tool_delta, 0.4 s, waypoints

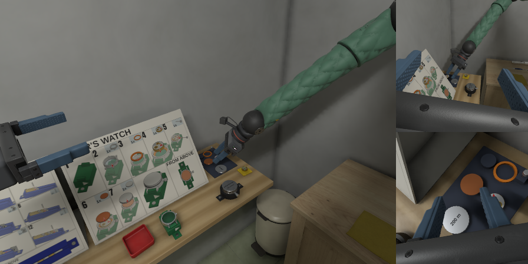R 20 530 696, -69 72 10, 15 0 99, 50. L -260 176 340, 72 7 69, 66 20 -72, 110. Camera 588, -5 51 86, 99 11 0

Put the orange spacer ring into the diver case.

R514529507510499489500 L499499499500500500500
